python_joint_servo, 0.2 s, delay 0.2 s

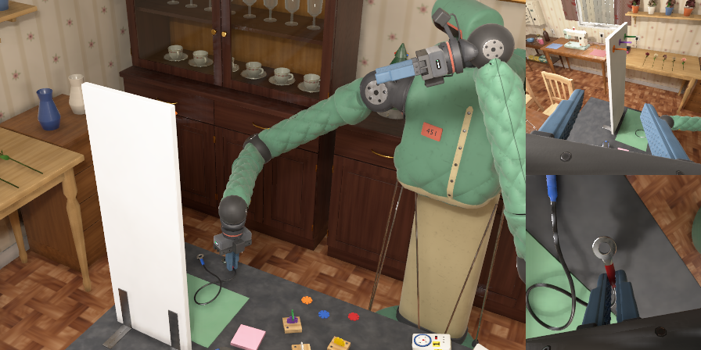R joints 9 54 -17 114 -127 98 140, 621 -457 50, 4 -1 -100, -93 36 -4, 8. L joints 78 17 -21 109 -106 87 -2, 712 3 827, 44 -83 -33, -89 -38 -24, 68. Torso joints 745. Camera 1800 455 1289, -71 -48 -52, -57 82 1
right.servo_j([0.163, 0.937, -0.288, 1.998, -2.209, 1.712, 2.452])
right.gripper.move(0.008)
left.servo_j([1.369, 0.294, -0.372, 1.907, -1.842, 1.526, -0.029])
left.gripper.move(0.068)
torso.move(0.745)

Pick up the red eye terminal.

right.servo_j([0.189, 1.029, -0.267, 2.109, -2.211, 1.603, 2.196])
right.gripper.move(0.000)
left.servo_j([1.264, 0.254, -0.444, 1.975, -1.930, 1.480, 0.022])
left.gripper.move(0.050)
torso.move(0.743)
